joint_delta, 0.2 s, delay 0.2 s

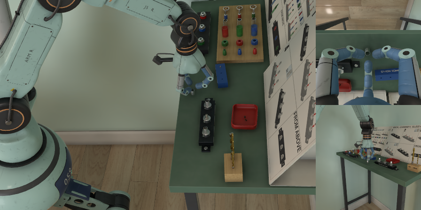R joints -24 22 101 -6 47 -30, 435 195 23, 0 0 -100, 54 84 0, 19, tips 0 -17 132, 15 9 132, -15 9 132. Torso joints 191. Camera 552 -797 958, -16 70 -70, 99 8 -15

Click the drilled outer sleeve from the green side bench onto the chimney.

R503507503501489497500i500500500m500500500
